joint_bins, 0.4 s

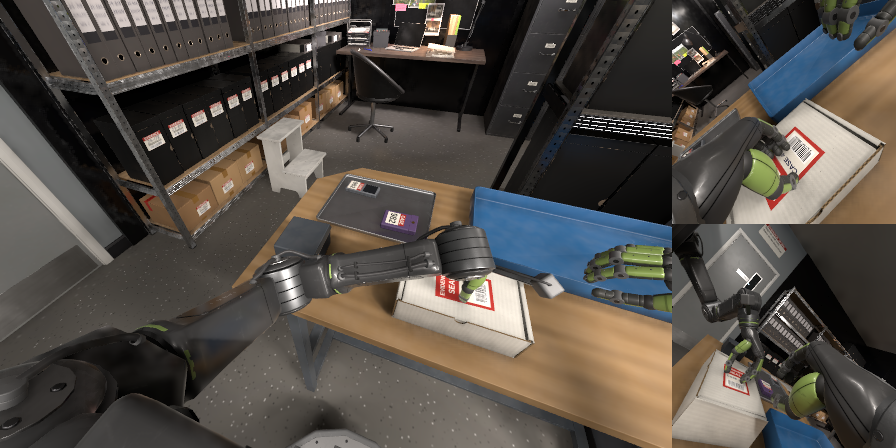R joints 32 61 -20 79 145 -75 -82, 477 -302 182, 22 71 -67, 16 65 74, 22, tips 15 28 124, 21 65 125, 4 65 125, -12 66 121, -27 68 109. L joints 56 0 -63 96 24 -90 59, 471 -128 89, 0 -14 -99, -96 27 -3, 34, tips 15 -22 124, 22 -71 126, 4 -71 124, -12 -72 121, -27 -75 109. Torso joints 333. Base. Head 20 43. Camera 99 26 547, 69 25 -68, 34 -94 0

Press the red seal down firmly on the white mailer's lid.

128 128 128 128 128 128 128 59 128 128 128 128 128 128 128 128 128 128 128 128 128 128 128 138 121 127 123 134 123 132 93 128 128 128 128 128 128 128 128 128 128 128 128 128 128 128 128 128 128 128 128 128
